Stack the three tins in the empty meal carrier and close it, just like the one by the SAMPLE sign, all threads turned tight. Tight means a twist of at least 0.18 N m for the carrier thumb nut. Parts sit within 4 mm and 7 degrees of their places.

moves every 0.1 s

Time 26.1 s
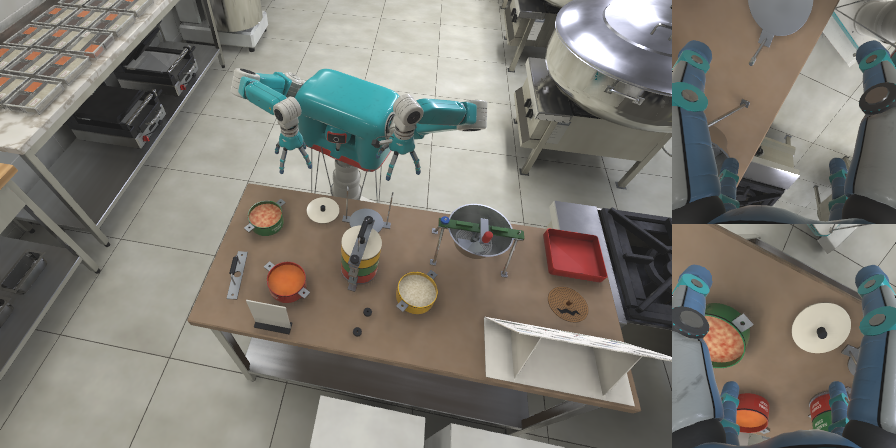C554 R462746505501600500585500448126t500427623i572500623m500572623r428500623e418706561 L552724478500600501414499552126t500573623i573500623m500427623r427500623e613699506

R500499501 L500499501
R500497501 L500497501
R501491501e497505494 L501491501e500502492
R501484501e496505491 L501484501e501500487
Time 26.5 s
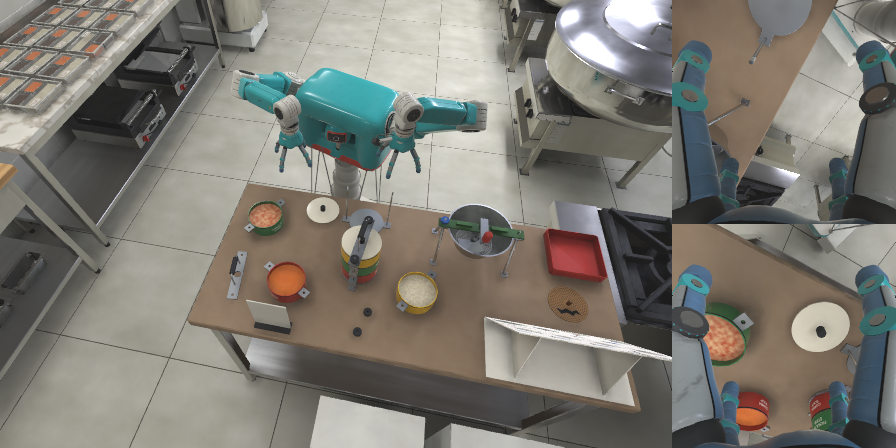C554 R462744505501600500586500448126t500427623i572500623m500572623r428500623e418707561 L552722479500600501414499552126t500573623i573500623m500427623r427500623e612699505

R501479500e497498492 L501480501e500494488
R501475501e500493494 L501475502e498489490
R500472502e502491495 L501472502e497486492
R500475501e502489496 L500474501e498483496
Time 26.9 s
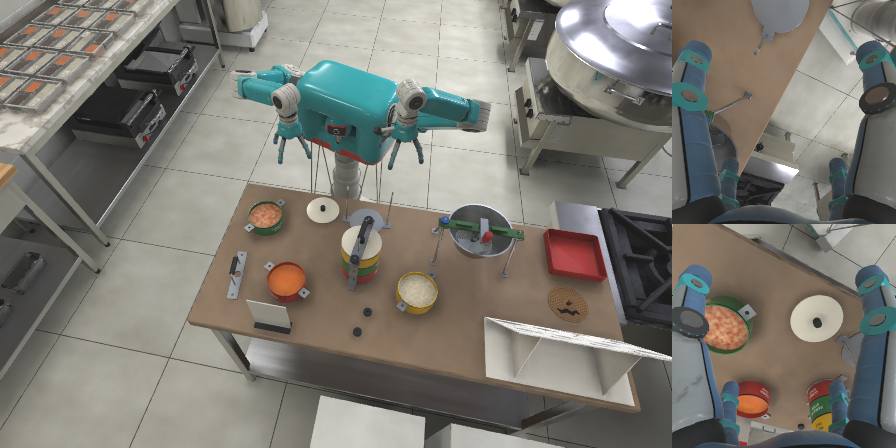C554 R462733505501600500585500448126t500427623i572500623m500572623r428500623e418704558 L552711479500600501414499552126t500573623i573500623m500427623r427500623e612695500

R500478500e501488497 L500478500e500481499
R501479500e501487497 L500479500e501480500
R501477501e501485498 L500477501e500479501
R500479501e501487498 L500479501e501480501
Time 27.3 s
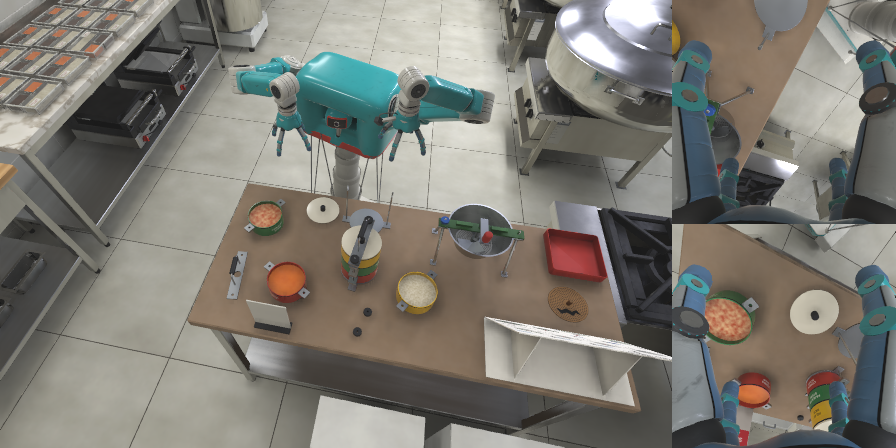C554 R462724505501600500585500448126t500427623i572500623m500572623r428500623e419698557 L552702479500600501415499552126t500573623i573500623m500427623r427500623e611685500

R500480501e501487498 L500481501e501481501
R501479500e501487498 L500479500e501481500
R501479500e501487497 L501478500e501480500
R500477501e501486497 L501477501e501478501
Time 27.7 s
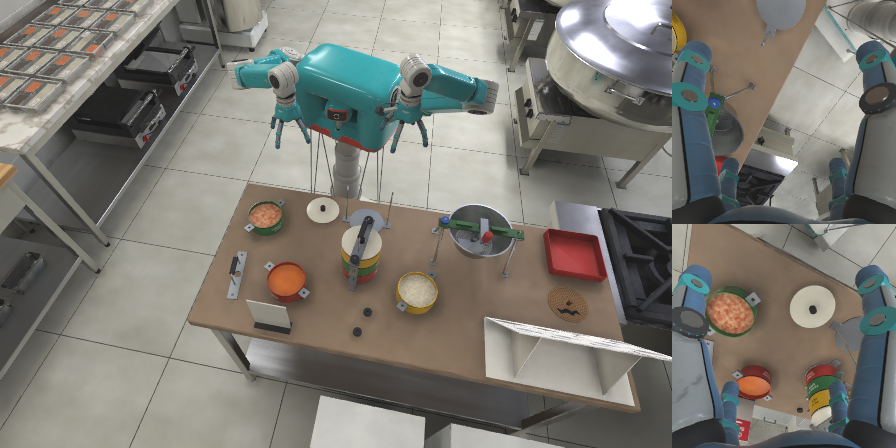C554 R462715505501600501585500448126t500427623i572500623m500572623r428500623e419692555 L552693478500600501415499552126t500573623i573500623m500427623r427500623e611677500

R500478501e501487497 L500478501e501479501
R501481501e501488497 L500481501e501480500
R501487500e499489498 L500487500e503484500
R500493500 L501494500
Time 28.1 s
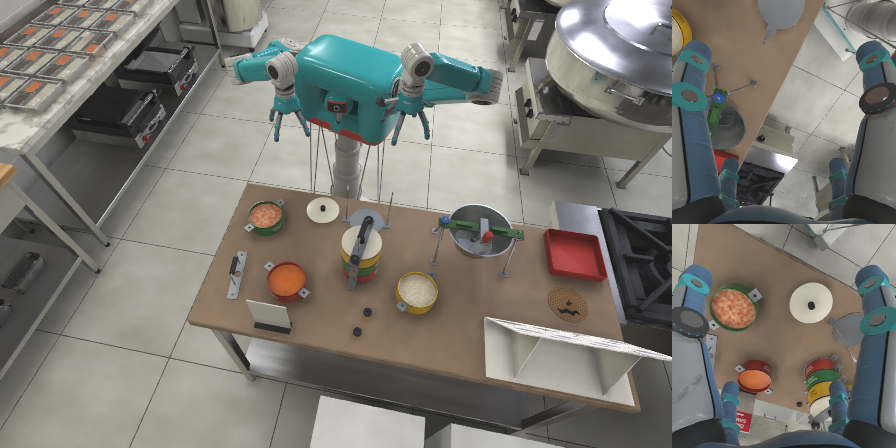C554 R462708505501600500585500448126t500427623i572500623m500572623r428500623e420686554 L552687478500600501415499552126t500573623i573500623m500427623r427500623e612668500

R500498501 L501497501
hold
hold
hold
hold
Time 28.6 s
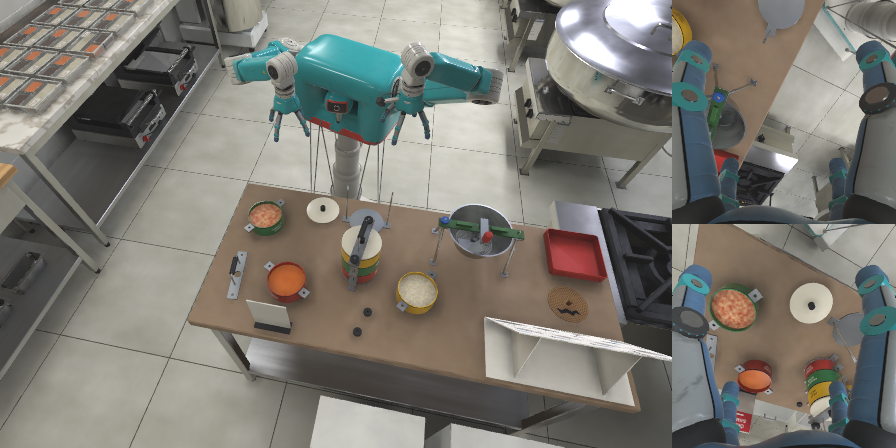C554 R462709505501600501585500448126t500427623i572500623m500572623r428500623e419686554 L552686478500600501415499552126t500573623i573500623m500427623r427500623e612668500

Rt500496498i504500498m500504498r496500498
Rt500485492i515500492m500515492r485500492
Rt500475483i526500483m500526483r474500483
Rt500474480i528500478m500528478r472500478
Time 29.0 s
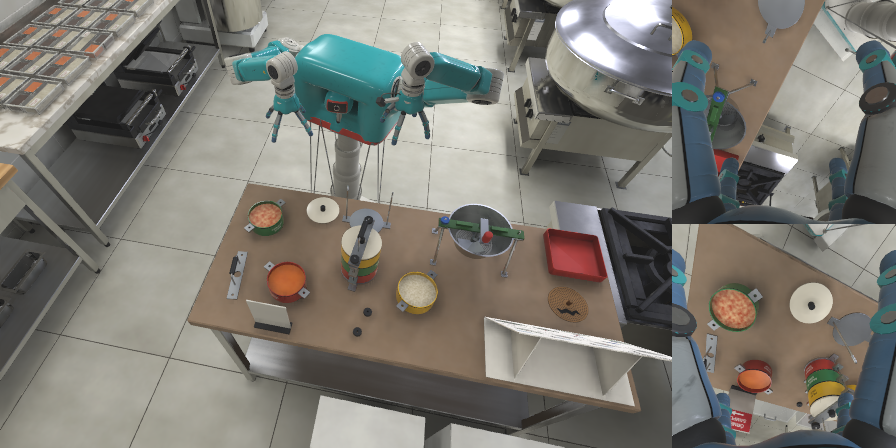C554 R461708505501600500585500448126t500409612i591500613m500591613r409500613e419686554 L552686478500600501415499552126t500573623i573500623m500427623r427500623e612668500

Rt500482484i520500482m500520482r480500482
hold
Rt500496496
hold
hold
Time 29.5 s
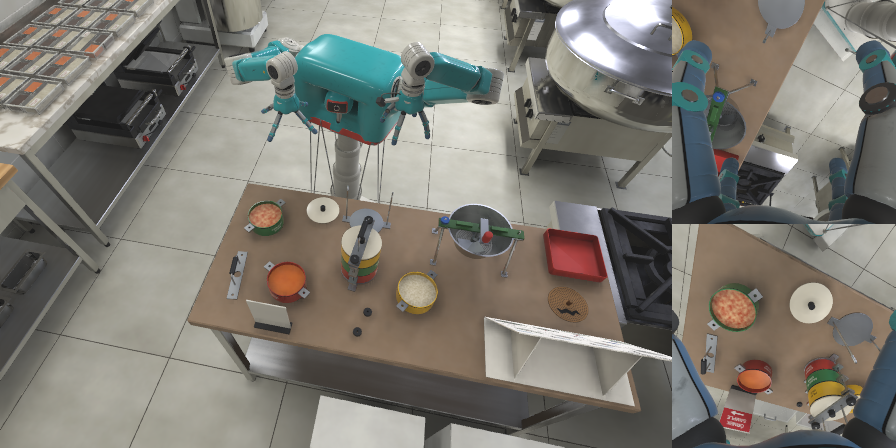C554 R461708505501600500585500448126t500397602i604500600m500604600r396500600e419686554 L552686478500600501415499552126t500573623i573500623m500427623r427500623e612667500

B500500503
B500500509
B500500518
B499500527
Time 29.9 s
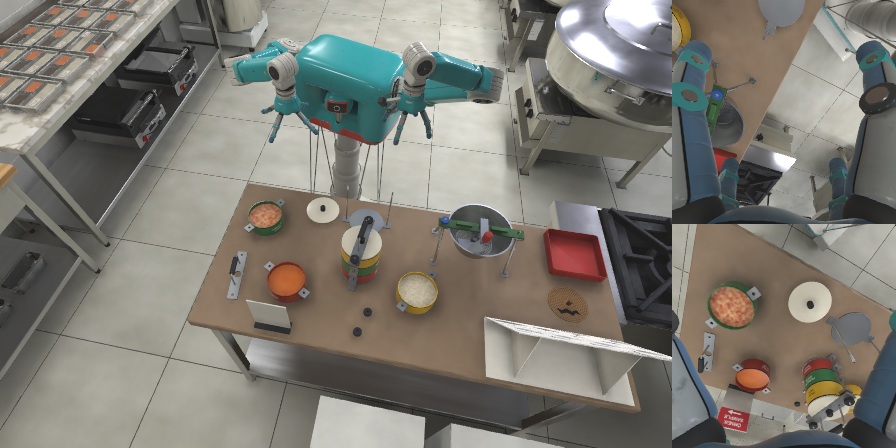C554 R463709503501600501587500450126t500395599i604500600m500604600r396500600e420686552 L554686479500600501413500550126t500573623i573500623m500427623r427500623e614668503

R502498502 B499501533
R502498501 L502499502 B499503539
B499504546
B500505553
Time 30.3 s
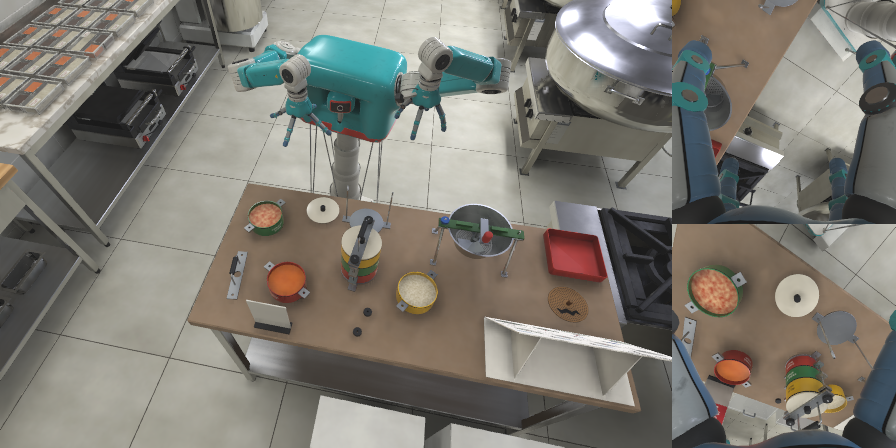C554 R473708499501600501592500460126t500395599i604500600m500604600r396500600e425686543 L566686486500600501408500540126t500573623i573500623m500427623r427500623e623668515

B499506559
L501498501 B499508562
L500498501500499500500 B499510567
R501499500 B499513570
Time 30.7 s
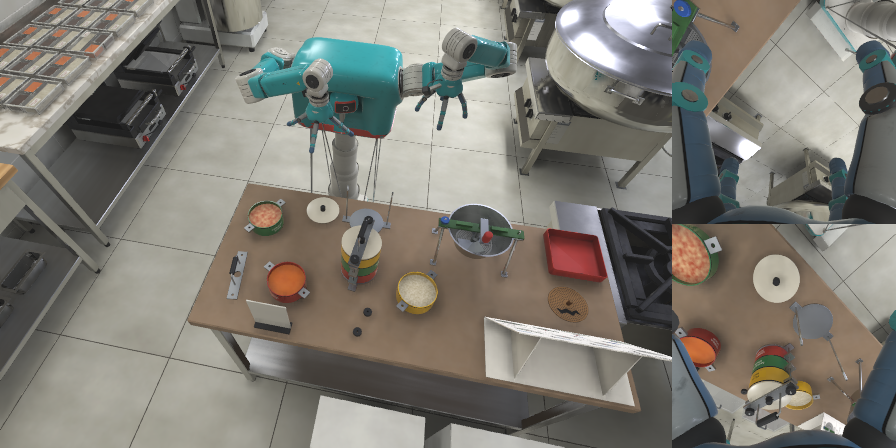C554 R490708494500600501598500478126t500395599i604500600m500604600r396500600e435686527 L584686498500600501402499521126t500573623i573500623m500427623r427500623e634668538

L501500500500500500500 B498515572
B497517576
B497520577
R500499501 B498523582
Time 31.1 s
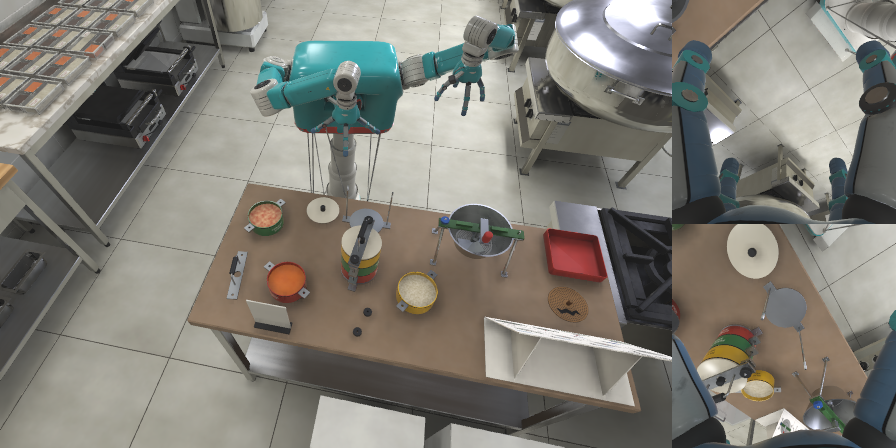C554 R511708491500600501600500500126t500395599i604500600m500604600r396500600e449686512 L602686517499600501400499499126t500573623i573500623m500427623r427500623e641668567

R501499501 B500525584
L502499500 B500528580
B501530577
B502532582
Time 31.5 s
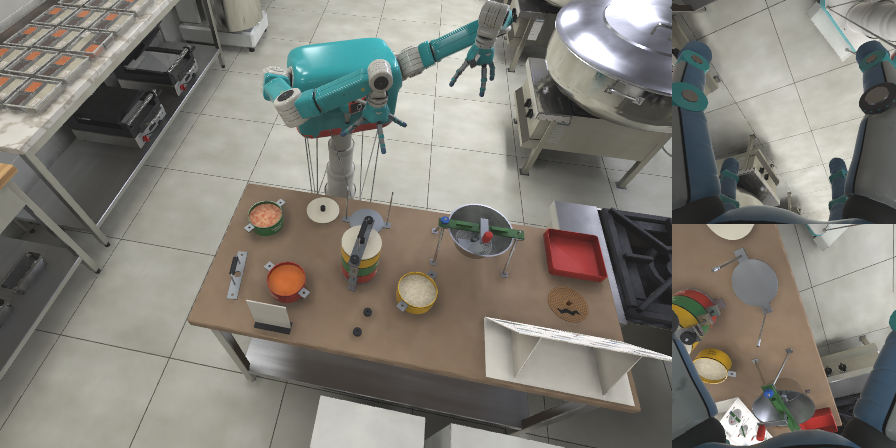C554 R535708494500600501597500525126t500395599i604500600m500604600r396500600e470686499 L617686542499600501403500474126t500573623i573500623m500427623r427500623e642668600

B504535575
L502500499 B505538560
B505540554
B505542548
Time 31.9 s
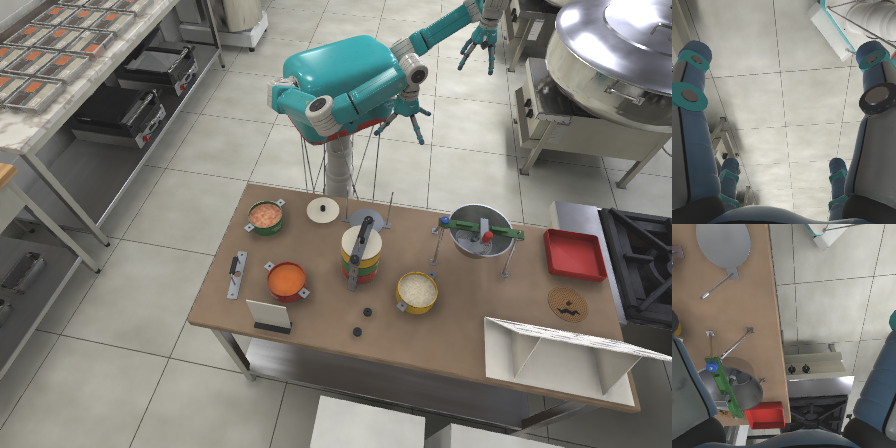C554 R558708502500600501587500549126t500395599i604500600m500604600r396500600e494686489 L625686568499600501413499450126t500573623i573500623m500427623r427500623e635668631

B504544541
B503546535
L500499499 B502548531
B501550529
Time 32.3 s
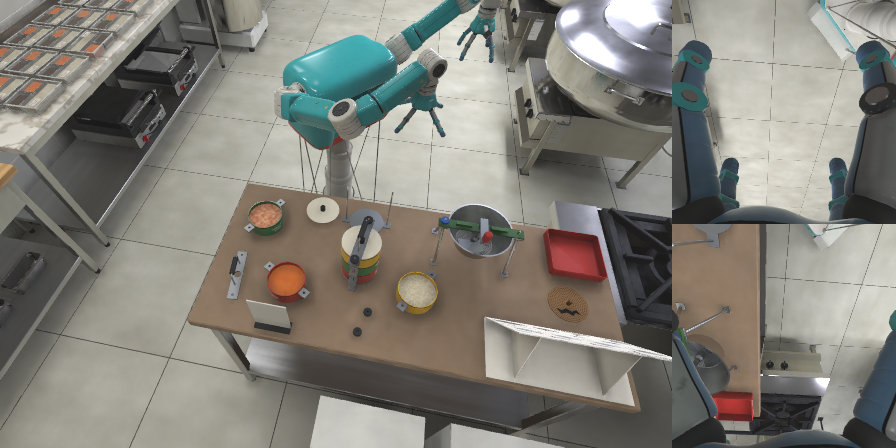C554 R572708509500600501578500562126t500395599i604500600m500604600r396500600e511686486 L628686585499600501422499437126t500573623i573500623m500427623r427500623e627668648

B501551523
B500552520
B500553515
B500554512
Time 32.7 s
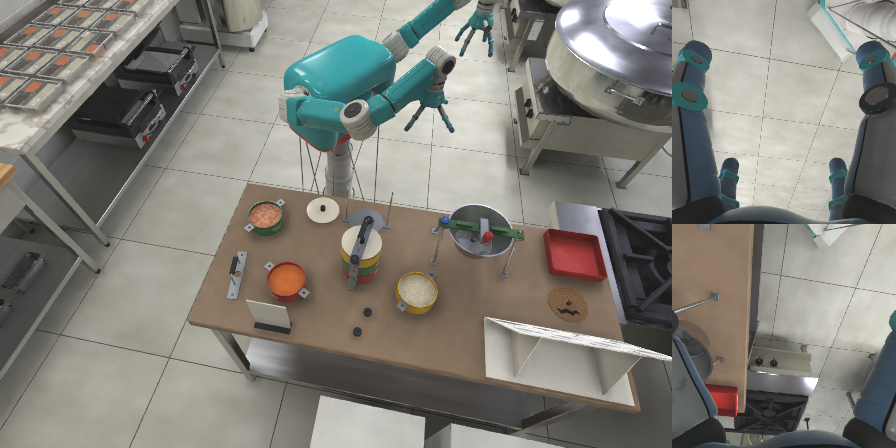C554 R578708512500600501573500568126t500395599i604500600m500604600r396500600e519686485 L628687592499600501427499431126t500573623i573500623m500427623r427500623e623668656

hold
hold
L499498499
R498498500 L498498500
